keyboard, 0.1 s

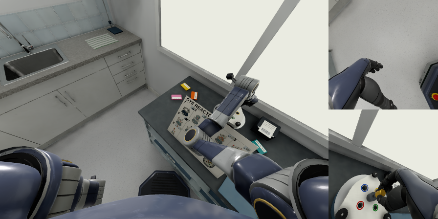R 432 525 398, 1 100 0, 92 -1 39, 10, tips 15 33 124, 22 58 125, 6 60 125, -10 43 56, -22 42 51. L -466 976 -58, 43 81 -40, 71 -57 -41, 96, tips 15 12 123, 21 -106 124, 4 -106 125, -13 -107 122, -28 -104 102. Base. Camera 1570, 0 82 57, 100 0 0

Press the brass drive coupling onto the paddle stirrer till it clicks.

R> x10 thumb 0 -8 3 index 1 4 2 middle 0 4 2
